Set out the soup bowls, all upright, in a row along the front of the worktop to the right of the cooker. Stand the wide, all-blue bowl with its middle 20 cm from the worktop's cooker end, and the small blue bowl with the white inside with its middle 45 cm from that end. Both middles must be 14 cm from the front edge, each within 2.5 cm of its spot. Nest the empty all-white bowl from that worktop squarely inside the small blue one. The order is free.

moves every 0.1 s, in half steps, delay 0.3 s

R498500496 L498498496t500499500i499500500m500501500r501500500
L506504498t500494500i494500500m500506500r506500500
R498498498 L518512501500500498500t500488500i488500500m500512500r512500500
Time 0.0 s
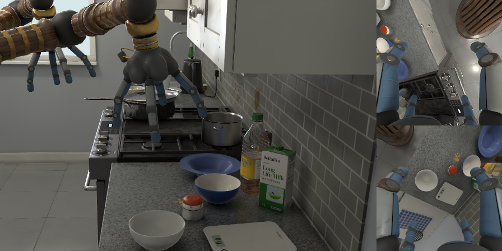C516 R484575533517597516599484496195t500390679i609500679m500609679r391500679e410527602 L391576651524596489413516453195t500610679i610500679m500390679r390500679e322524747

L538526505500498494500t500489500i488500500m500512500r512500500
L556538506499498490500t500491500i489500500m500511500r511500500
L570548509497498488500t500494500i489500500m500511500r511500500
L580554510497498484500t500495500i489500500m500511500r511500500
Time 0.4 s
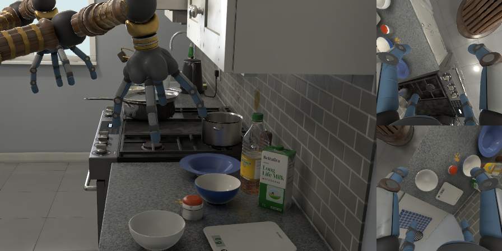C516 R484574533517597516599484496195t500390679i609500679m500609679r391500679e410527602 L396579652526596489414518452178t500599679i599500679m500401679r401500679e324527747

L583558512497496480500t500495500i489500500m500511500r511500500
L583558512498496478500t500493500i489500500m500511500r511500500
L583558512498496476500t500492500i489500500m500511500r511500500
L583560512496496476500t500491500i488500500m500512500r512500500
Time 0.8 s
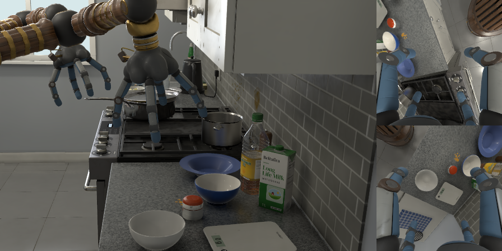C516 R484574534516597516599484496195t500390679i609500679m500609679r391500679e410527602 L414591655536592487417525450157t500591679i586500679m500414679r414500679e328538748

L583560512496496476500t500491500i488500500m500512500r512500500
L585558512496496474500t500491500i488500500m500512500r512500500
L585558512496496474500t500491500i488500500m500512500r512500500
R498500496 L583560512496496474500t500491500i488500500m500512500r512500500
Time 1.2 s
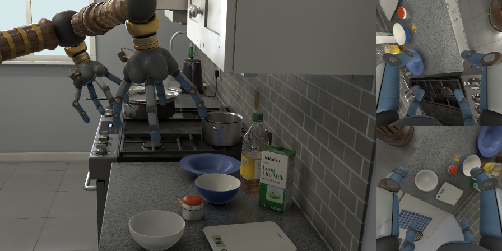C516 R484574533517597516599484496195t500390679i609500679m500609679r391500679e410527602 L431603658549586486423535448136t500582679i574500679m500426679r426500679e330549748

L583560512496496476500t500490500i488500500m500512500r512500500e507596480
L585560512496496478500t500488500i488500500m500512500r512500500
L585560512496496478500t500488500i487500500m500513500r513500500
L585560512496496478500t500488500i494500500m500506500r506500500
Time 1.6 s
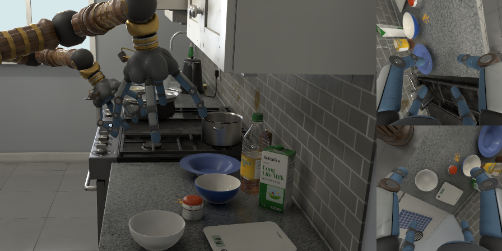C516 R484575533516597516599484496195t500390679i609500679m500609679r391500679e410527602 L451616661564575485432547444111t500571679i560500679m500440679r440500679e332567746

L579556512497498482500t500487500i494500500m500506500r506500500
L571550511497498486500t500487500
L558538508497498488500t500496499i491500498m500509498r509500498
L538526503t500490496i481500493m500519493r519500493
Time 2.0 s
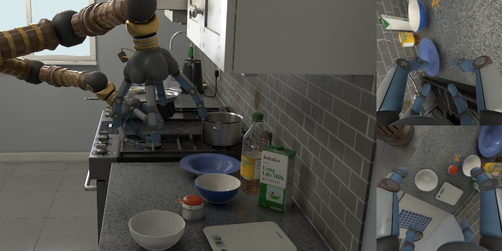C516 R484575533517597516599484496195t500390679i609500679m500609679r391500679e410527602 L473631665575564483441555441081t500553679i547500679m500453679r453500679e336588739

L520512501500498496500t500496499i496500499m500504499r504500499
Lt500499501i506500502m500494502r494500502
hold
L498498498i507500502m500493502r493500502
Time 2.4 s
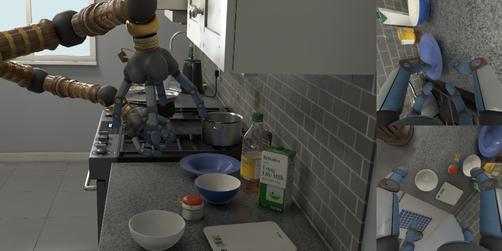C516 R484575533516597516599484496195t500390679i609500679m500609679r391500679e410527602 L482638666579559483444557439056t500542677i533500675m500467675r467500675e339594735

hold
hold
hold
hold
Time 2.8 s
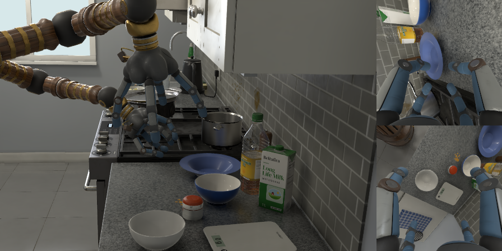C516 R484574533517597516599484496195t500390679i609500679m500609679r391500679e410527602 L482638667579559484445557439069t500545679i544500679m500456679r456500679e339594735

L498496496
L496494494
hold
hold
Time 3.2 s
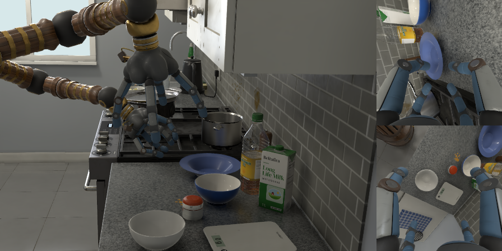C516 R484575533516597516599484496195t500390679i609500679m500609679r391500679e410527602 L482638666579559484445557439070t500545679i544500679m500456679r456500679e339594735

hold
L506508496t500495500i495500500m500505500r505500500
L515518493
L523530490t500495500i495500500m500505500r505500500
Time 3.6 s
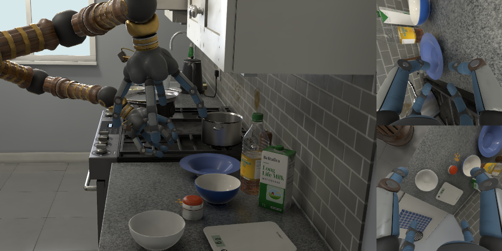C516 R484575533516597516599484496195t500390679i609500679m500609679r391500679e410527602 L482637666579559484445557439070t500545679i544500679m500456679r456500679e339594735

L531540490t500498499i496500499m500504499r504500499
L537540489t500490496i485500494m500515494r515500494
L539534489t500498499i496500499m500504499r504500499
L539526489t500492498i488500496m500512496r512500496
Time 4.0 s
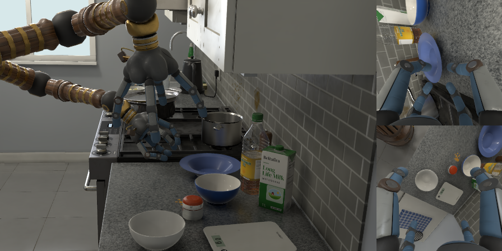C516 R484575533517597516599484496195t500390679i609500679m500609679r391500679e410527602 L488644665579559484445557439059t500539679i539500679m500461679r461500679e344597732

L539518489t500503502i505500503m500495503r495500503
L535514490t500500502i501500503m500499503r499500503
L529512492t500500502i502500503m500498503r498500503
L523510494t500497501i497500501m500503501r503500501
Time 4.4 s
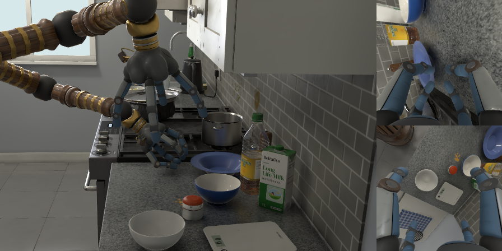C516 R484575533517597516599484496195t500390679i609500679m500609679r391500679e410527602 L497651663579559484445557439042t500533677i529500676m500471676r471500676e351599726

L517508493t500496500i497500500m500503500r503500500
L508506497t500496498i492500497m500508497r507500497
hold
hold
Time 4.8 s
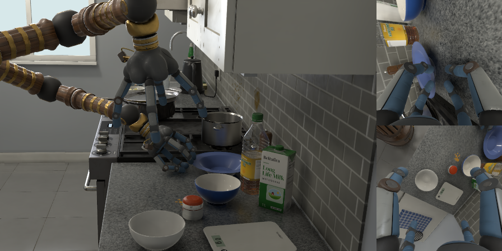C516 R484574533517597516599484496195t500390679i609500679m500609679r391500679e410527602 L502653661579559483445557439044t500532679i532500679m501469679r470500679e356599723

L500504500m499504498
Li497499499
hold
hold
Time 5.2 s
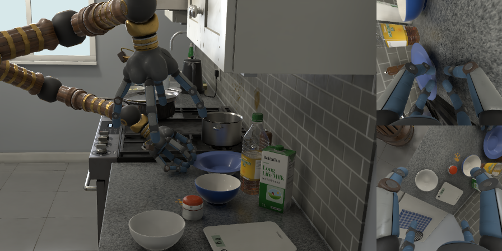C516 R484575533516597516599484496195t500390679i609500679m500609679r391500679e410527602 L503653661579558483445557439037t500529677i527501677m501473677r475500676e356600723

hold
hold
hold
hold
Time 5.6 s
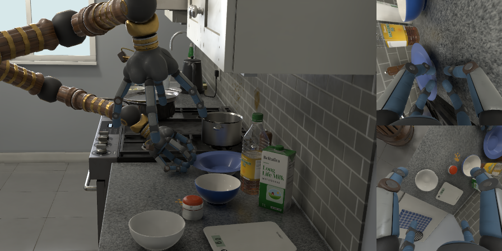C516 R484575533516597516599484496195t500390679i609500679m500609679r391500679e410527602 L503653661579558483445557439036t500529677i527501677m501473677r475500676e356600723

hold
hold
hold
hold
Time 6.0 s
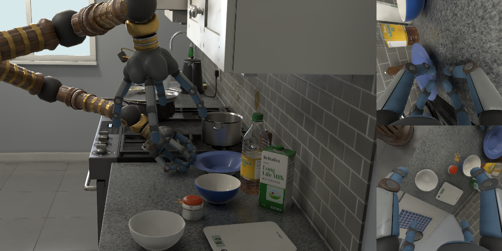C516 R484575533517597516599484496195t500390679i609500679m500609679r391500679e410527602 L503653661579558483445557439036t500529677i527501677m501473677r475500676e356600723

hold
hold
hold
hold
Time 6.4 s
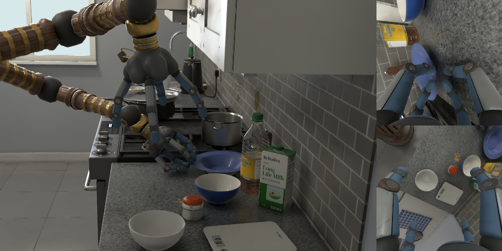C516 R484575533517597516599484496195t500390679i609500679m500609679r391500679e410527602 L503653661579558483445557439036t500529677i527501677m501473677r475500676e356600723

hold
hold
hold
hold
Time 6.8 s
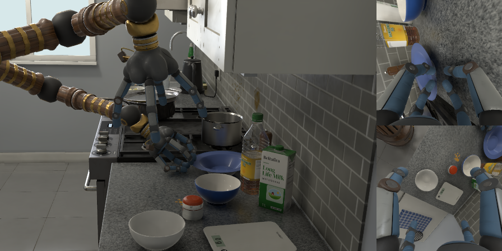C516 R484575533516597516599484496195t500390679i609500679m500609679r391500679e410527602 L503653661579558483445557439036t500529677i527501677m501473677r475500676e356600723

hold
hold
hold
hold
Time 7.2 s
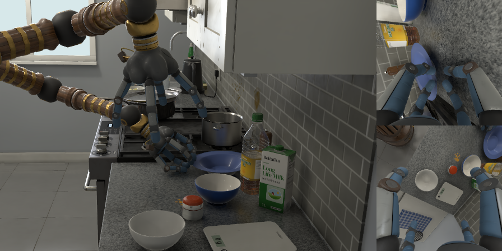C516 R484575533516597516599484496195t500390679i609500679m500609679r391500679e410527602 L503653661579558483445557439036t500529677i527501677m501473677r475500676e356600723

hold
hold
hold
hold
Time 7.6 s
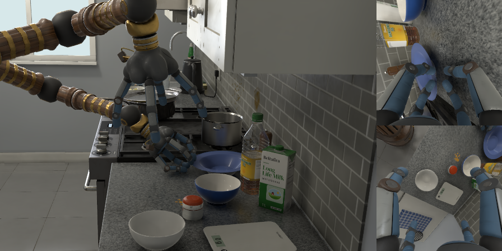C516 R484575533517597516599484496195t500390679i609500679m500609679r391500679e410527602 L503653661579558483445557439036t500529677i527501677m501473677r475500676e356600723

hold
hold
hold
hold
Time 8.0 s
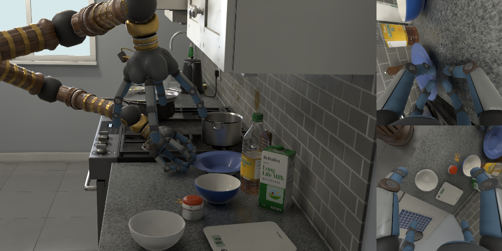C516 R484575533517597516599484496195t500390679i609500679m500609679r391500679e410527602 L503653661579558483445557439036t500529677i527501677m501473677r475500676e356600723

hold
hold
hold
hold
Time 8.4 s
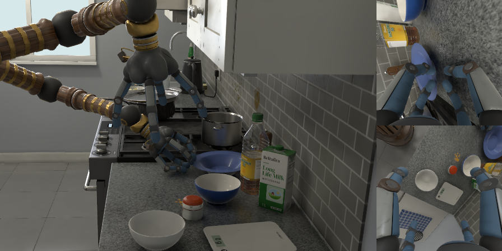C516 R484575533516597516599484496195t500390679i609500679m500609679r391500679e410527602 L503653661579558483445557439036t500529677i527501677m501473677r475500676e356600723

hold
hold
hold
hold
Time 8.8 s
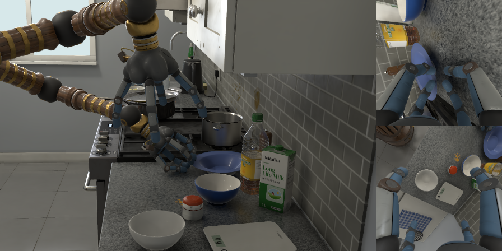C516 R484575533517597516599484496195t500390679i609500679m500609679r391500679e410527602 L503653661579558483445557439036t500529677i527501677m501473677r475500676e356600723

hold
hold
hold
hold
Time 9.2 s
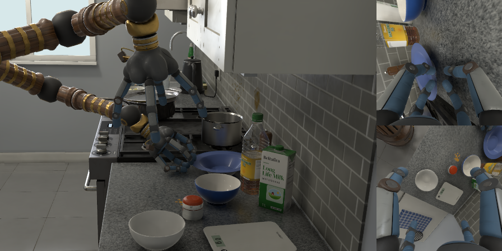C516 R484575533516597516599484496195t500390679i609500679m500609679r391500679e410527602 L503653661579558483445557439036t500529677i527501677m501473677r475500676e356600723

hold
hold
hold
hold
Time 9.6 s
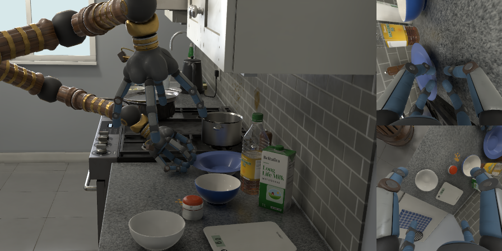C516 R484575533517597516599484496195t500390679i609500679m500609679r391500679e410527602 L503653661579558483445557439036t500529677i527501677m501473677r475500676e356600723

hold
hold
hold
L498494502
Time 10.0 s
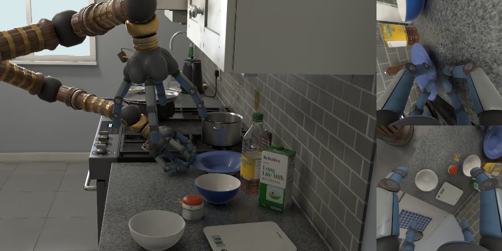C516 R484575533517597516599484496195t500390679i609500679m500609679r391500679e410527602 L503653661579558483445557439036t500529677i527501677m501473677r475500676e356600723

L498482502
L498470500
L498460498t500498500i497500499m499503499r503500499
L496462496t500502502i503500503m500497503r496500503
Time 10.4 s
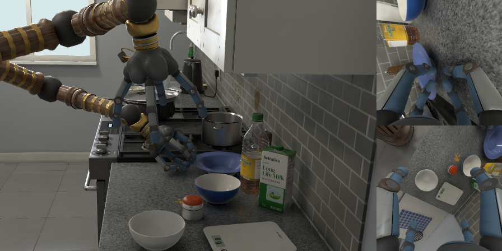C516 R484575533516597516599484496195t500390679i609500679m500609679r391500679e410527602 L503652662579559484445557439035t500529677i525500676m501474676r475500676e356598723

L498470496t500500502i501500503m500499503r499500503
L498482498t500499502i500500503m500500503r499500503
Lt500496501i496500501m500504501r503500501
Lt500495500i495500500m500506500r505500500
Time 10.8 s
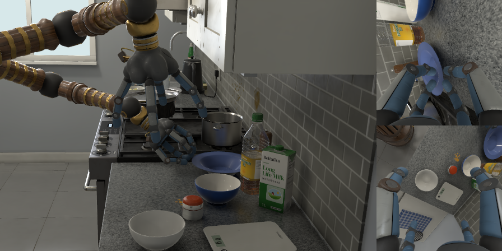C516 R484574533517597516599484496195t500390679i609500679m500609679r391500679e410527602 L503645661579559484445557439037t500530678i527500678m500473678r473500678e357594725

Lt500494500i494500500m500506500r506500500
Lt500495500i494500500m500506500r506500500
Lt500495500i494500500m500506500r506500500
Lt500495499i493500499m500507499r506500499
